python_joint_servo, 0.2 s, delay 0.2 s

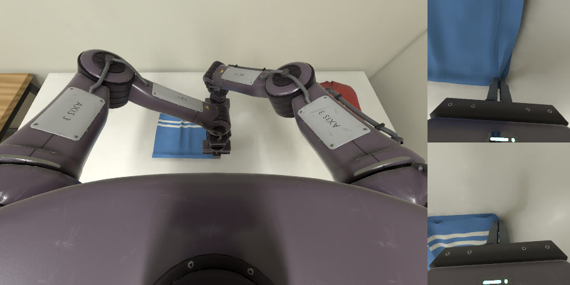R joints 76 -8 -124 37 -57 16 -36, 564 -13 815, 0 3 -100, 0 -100 -3, 2. L joints 80 3 -123 90 -57 -11 -2, 359 -9 814, 0 2 -100, 1 -100 -2, 4. Torso joints 821. Base. Head 0 66. Camera 115 0 1509, 40 0 -92, 0 -100 0
right.servo_j([1.320, -0.135, -2.170, 0.650, -0.991, 0.283, -0.629])
right.gripper.move(0.002)
left.servo_j([1.390, 0.050, -2.151, 1.568, -1.002, -0.189, -0.043])
left.gripper.move(0.004)
torso.move(0.821)
base.move(0.000, 0.000, 0.000)
head.move(0.001, 1.152)

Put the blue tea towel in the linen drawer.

right.servo_j([1.340, -0.133, -2.160, 0.677, -1.010, 0.273, -0.617])
right.gripper.move(0.001)
left.servo_j([1.410, 0.069, -2.138, 1.607, -1.020, -0.186, -0.028])
left.gripper.move(0.000)
